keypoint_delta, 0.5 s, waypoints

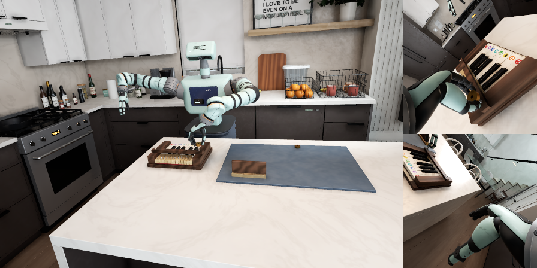R -471 329 1462, 0 100 0, -4 0 -100, 81, tips 13 -10 103, 20 89 104, 5 90 105. L -46 432 1125, 2 100 0, 98 -2 -20, 21, tips 13 -23 105, 20 -56 105, 5 -57 105. Base. Camera 1450, -3 33 95, 100 8 0

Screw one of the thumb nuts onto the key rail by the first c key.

R500500500502499499501500499t500500499i500500500m500500500 L506506498482501503510499497t501488497i499505499m500504498 B500500500
